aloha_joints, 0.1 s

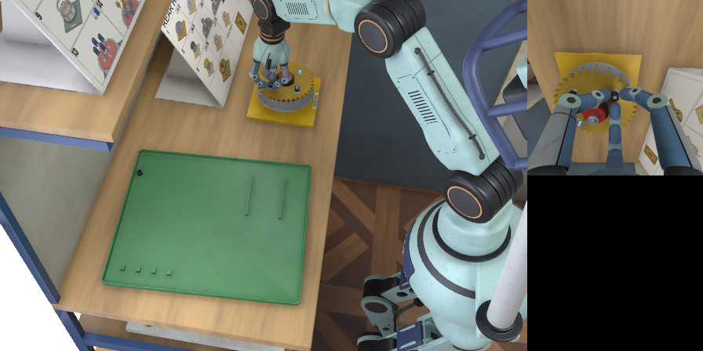R joints 37 35 78 6 60 -11, 460 -345 100, 1 0 -100, 88 -48 0, 16, tips 0 -16 146, 14 8 146, -14 8 146. Torso joints 274. Base. Camera 290 795 1255, 9 -59 -81, -98 -17 1
[0.639, 0.618, 1.370, 0.100, 1.041, -0.188, 0.11, 0.000, -0.016, 0.146, 0.014, 0.008, 0.146, -0.014, 0.008, 0.146, 0.274, 0.000, 0.000, 0.000]

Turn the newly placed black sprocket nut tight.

[0.637, 0.618, 1.370, 0.096, 1.040, -0.649, 0.11, 0.000, -0.016, 0.146, 0.014, 0.008, 0.146, -0.013, 0.007, 0.146, 0.274, 0.000, 0.000, 0.000]
